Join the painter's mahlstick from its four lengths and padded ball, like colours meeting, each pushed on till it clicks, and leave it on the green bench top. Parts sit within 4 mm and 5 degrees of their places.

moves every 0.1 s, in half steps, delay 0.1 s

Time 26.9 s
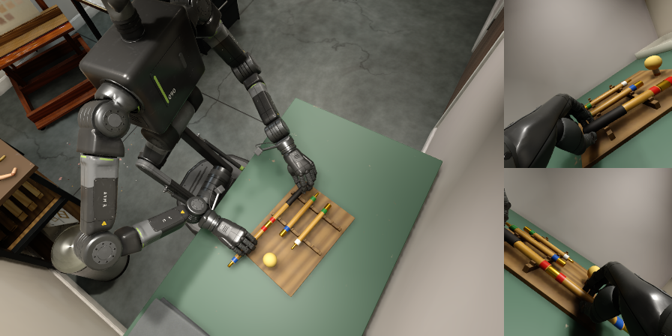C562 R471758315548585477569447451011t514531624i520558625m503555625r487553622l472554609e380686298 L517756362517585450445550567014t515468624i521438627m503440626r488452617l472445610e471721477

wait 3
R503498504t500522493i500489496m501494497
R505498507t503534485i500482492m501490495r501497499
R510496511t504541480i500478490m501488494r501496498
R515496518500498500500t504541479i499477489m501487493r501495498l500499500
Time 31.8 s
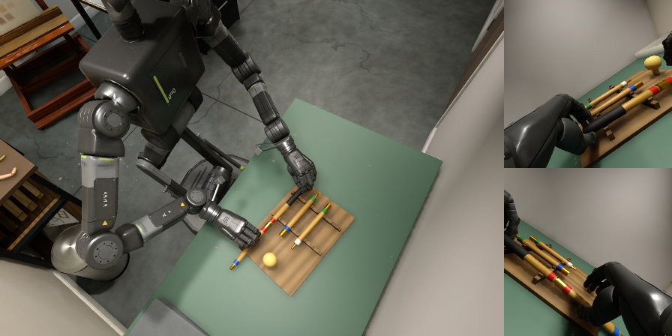C562 R473752321548585477570447451030t516526624i521569625m504572625r487571622l472574610e380687298 L517756362517585450445550567014t514468624i521438627m503440626r488452617l472445610e471721476

R495500495t499497501
R492504491502500502500
R486508478504500501500
R481512469506498501500i500501500
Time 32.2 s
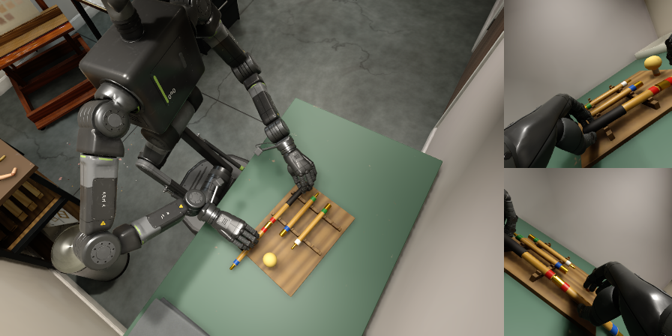C562 R470754317548585479570449450032t515523625i521570625m504571625r487571622l472573610e379685297 L517756362517585450445550567014t514468624i521438627m503440626r488452617l472445610e471721476

R475516459509498503500
R471518456511498502500
R470518454511498502500e480464487
R470518454511498502500
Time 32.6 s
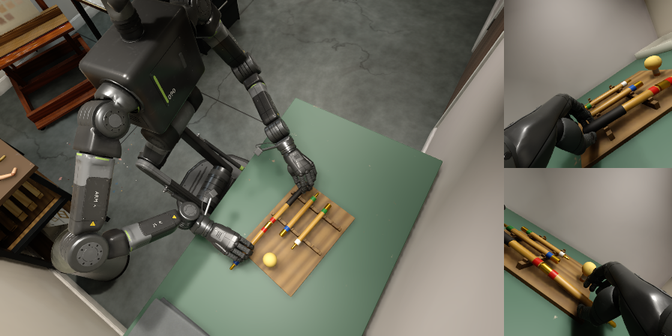C562 R464757309547587486571453448032t516524624i521571625m504571625r487571622l472573610e374679295 L517756362517585450445550567014t514468624i521438627m503440626r488452617l472445610e471721476

R473516458509498503500
R476518463507498503500
R486512474504500501500
R492506485502500502500
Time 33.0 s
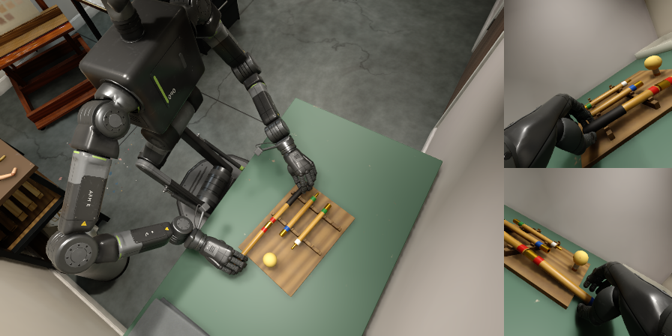C562 R460760302546588491572456446030t517526624i521571625m504571625r487571622l472573610e371674294 L517756362517585450445550567014t514468624i521438627m503439626r488452617l472445610e471721477

R495506495t498497500
R498504498t497495500
R500504500500500500500
Rt496493501
